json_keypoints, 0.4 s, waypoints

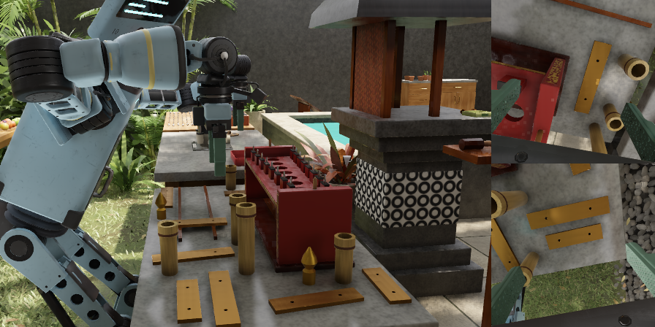R 353 -506 303, 0 0 -100, 0 -100 0, 110. L 497 233 276, 0 0 -100, 0 100 0, 110. Base. Camera 270 -1432 506, 15 97 -22, 99 -15 -1
{"right": {"points": [352.9, -505.7, 423.1, 352.9, -440.7, 303.1, 353.0, -570.7, 303.1]}, "left": {"points": [497.5, 232.7, 396.1, 497.1, 297.6, 276.0, 497.2, 167.6, 276.1]}, "base": [0.0, 0.0, 0.000]}

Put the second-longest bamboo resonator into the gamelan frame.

{"right": {"points": [351.5, -506.5, 423.1, 351.4, -441.6, 303.1, 351.5, -571.6, 303.1]}, "left": {"points": [495.7, 231.9, 397.1, 495.7, 296.8, 277.0, 495.9, 166.8, 277.1]}, "base": [7.9, 1.8, -0.021]}
